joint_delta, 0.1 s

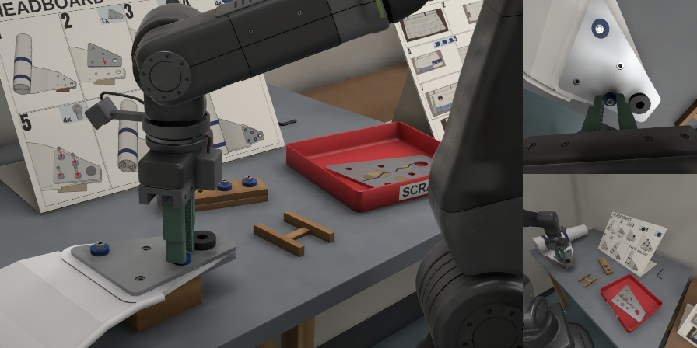R joints -63 6 104 0 69 -165, 262 252 75, 0 0 -100, 74 -67 0, 19. Torso joints 319. Base. Camera -519 575 530, 81 -44 -40, -47 -88 1

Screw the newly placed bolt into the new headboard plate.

R500500500500500501481
